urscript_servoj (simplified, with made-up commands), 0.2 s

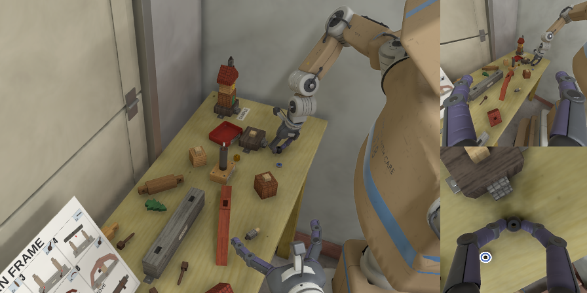R joints 70 75 -122 109 -36 -37 -105, 256 -507 16, 20 -24 -95, -77 -63 0, 20, tips 0 -18 146, 0 18 146. L joints 2 63 11 135 -48 26 168, 312 178 389, 25 -94 -22, -95 -28 12, 126, tips 0 75 146, 0 -74 147. Torso joints 592. Base. Camera 385 702 1035, 5 -76 -65, -100 -9 3
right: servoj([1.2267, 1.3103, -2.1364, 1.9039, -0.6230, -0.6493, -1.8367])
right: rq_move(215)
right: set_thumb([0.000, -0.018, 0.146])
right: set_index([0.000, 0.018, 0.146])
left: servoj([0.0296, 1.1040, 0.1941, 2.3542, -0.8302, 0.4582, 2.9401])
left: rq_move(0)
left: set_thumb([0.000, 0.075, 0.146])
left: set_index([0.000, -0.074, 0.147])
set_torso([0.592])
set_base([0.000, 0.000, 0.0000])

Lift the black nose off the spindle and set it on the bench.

right: rq_move(245)
right: set_thumb([0.000, -0.012, 0.144])
right: set_index([0.000, 0.010, 0.143])
set_base([0.000, 0.000, 0.0001])
